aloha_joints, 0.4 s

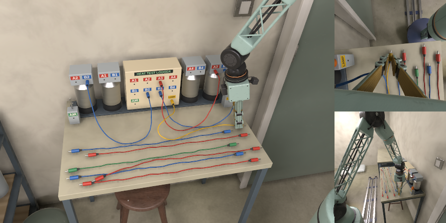R joints 64 30 123 -17 36 144, 226 -534 31, -22 6 -97, 24 97 0, 12. Torso joints 15. Base. Camera 772 299 847, -20 -75 -63, -97 22 4
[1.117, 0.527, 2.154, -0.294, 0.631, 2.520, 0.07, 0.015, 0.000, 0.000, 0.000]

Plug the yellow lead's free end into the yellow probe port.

[1.114, 0.479, 2.172, -0.327, 0.633, 2.381, 0.00, 0.015, 0.000, 0.000, 0.000]
